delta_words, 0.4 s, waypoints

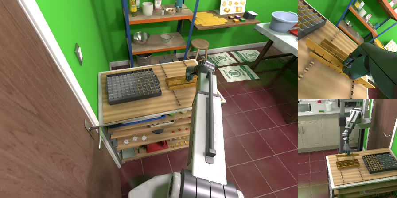R 269 675 739, -1 100 6, -17 -6 98, 0, tips 15 40 122, 24 53 121, 6 53 123, -7 29 64, -17 31 57. Base. Head -10 50. Camera 1673, 0 77 64, 100 0 0

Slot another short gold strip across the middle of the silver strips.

R left 115 up 3 away 8 cw 25 open 1t502515493i498494497m500492496r500500498l501500501 B500500500
